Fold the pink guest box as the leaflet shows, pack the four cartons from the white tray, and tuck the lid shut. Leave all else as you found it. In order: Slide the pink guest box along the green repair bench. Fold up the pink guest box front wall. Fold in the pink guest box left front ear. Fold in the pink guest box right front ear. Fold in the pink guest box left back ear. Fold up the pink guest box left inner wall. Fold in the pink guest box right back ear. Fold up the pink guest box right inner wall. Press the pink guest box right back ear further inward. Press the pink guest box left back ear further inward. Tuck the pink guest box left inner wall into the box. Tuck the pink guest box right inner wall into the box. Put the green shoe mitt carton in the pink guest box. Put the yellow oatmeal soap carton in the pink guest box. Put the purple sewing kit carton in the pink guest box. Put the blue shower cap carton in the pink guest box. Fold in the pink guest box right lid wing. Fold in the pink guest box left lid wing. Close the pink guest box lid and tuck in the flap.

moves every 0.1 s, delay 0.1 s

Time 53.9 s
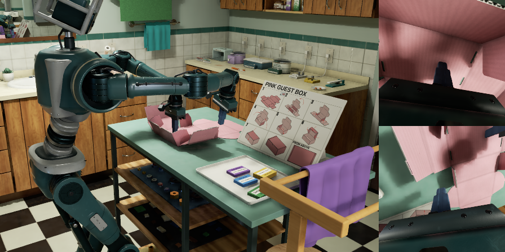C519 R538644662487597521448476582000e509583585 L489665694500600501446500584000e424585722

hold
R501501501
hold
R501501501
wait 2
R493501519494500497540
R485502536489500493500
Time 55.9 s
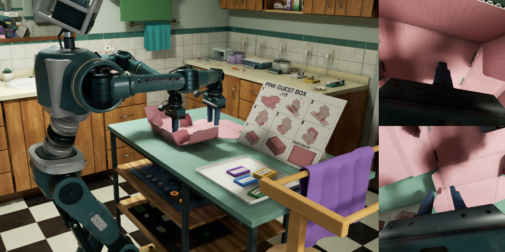C519 R530653678497600505446494584040e502586608 L489665694500600500446500584000e424585722

R501520502
R501508501
hold
hold
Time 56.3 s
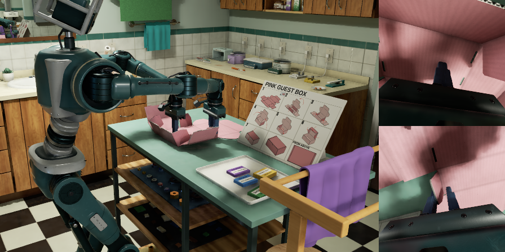C519 R531660678497600505446494584013e501589609 L489665694501600500446501584000e424585722

hold
R500500501501500499500 L499505503
R499498500504500494500 L500494504499500501500
R498496498507500488500 L501479507499501502540
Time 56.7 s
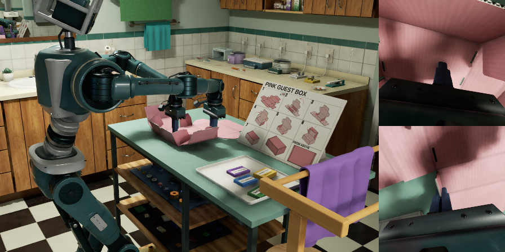C519 R530660678499600506446495584002e502588606 L489665694500600500446500584000e424585723

R496494496510501483500e515482466 L504462509498501503540
R494493495513501480500e513480465 L506451513497501503540
R492494494514500478500 L509451522496502504500
R491495494514499477500 L511457530496502504500
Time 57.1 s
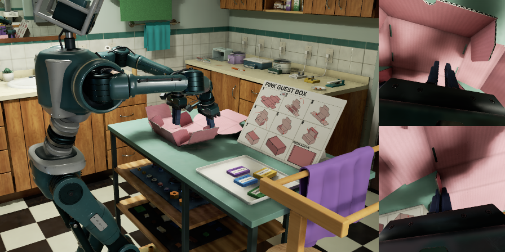C519 R528656677525594522446495584002e508580592 L491647699496600496448502585024e423577723

R491497494514499478500 L510470535497501504500
R491498494513500479500 L508483537497501503500
R492500495511500482500 L504499531498501502500
R493501496509500485500 L501512523499501502500
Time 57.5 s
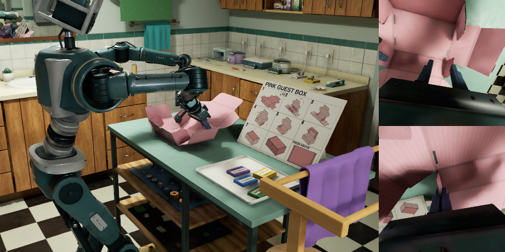C519 R524654674553575540444496582002e509581585 L494636714491599490449504586042e425576721

R496502498505500492500 L499524511
L497532501500500500500
R501503500500500500500 L496534497
L497529497500500500460
